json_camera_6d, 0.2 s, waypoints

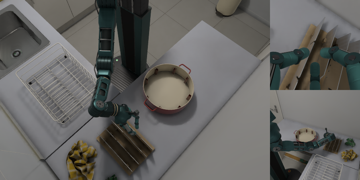R -8 203 980, 48 73 49, -71 65 -27, 23, tips 0 -20 152, 17 10 152, -17 10 152. Base. Camera 1115, -1 -39 -92
{"arm": {"position": [-0.008, 0.203, 0.980], "rotation": [0.512, 0.225, -0.829, -0.715, 0.647, -0.265], "gripper": 0.023, "thumb": [0.000, -0.020, 0.152], "index": [0.017, 0.010, 0.152], "middle": [-0.017, 0.010, 0.152]}, "base": [0.000, 0.000, 0.000]}

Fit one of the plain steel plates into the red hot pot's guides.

{"arm": {"position": [-0.008, 0.206, 0.986], "rotation": [0.511, 0.224, -0.830, -0.715, 0.647, -0.266], "gripper": 0.023, "thumb": [0.000, -0.020, 0.153], "index": [0.017, 0.010, 0.152], "middle": [-0.017, 0.010, 0.152]}, "base": [0.000, 0.000, -0.001]}
